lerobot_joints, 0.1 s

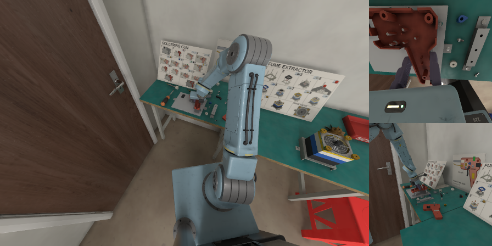R joints 15 42 18 109 -65 23 -115, 612 -34 67, 32 -11 -94, -33 -95 -1, 39. Torso joints 512. Head -9 55. Camera 12 174 688, 57 -8 -82, -15 -99 0
{"j1.pos": 14.8, "j2.pos": 41.7, "j3.pos": 18.2, "j4.pos": 109.2, "j5.pos": -65.0, "j6.pos": 23.1, "j7.pos": -115.3, "grip.pos": 54, "t1.pos": 511.6, "pan.pos": -8.5, "tilt.pos": 55.0}

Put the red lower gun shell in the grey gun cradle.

{"j1.pos": 14.2, "j2.pos": 42.2, "j3.pos": 17.3, "j4.pos": 109.3, "j5.pos": -65.6, "j6.pos": 22.1, "j7.pos": -114.0, "grip.pos": 0, "t1.pos": 511.7, "pan.pos": -8.6, "tilt.pos": 55.0}
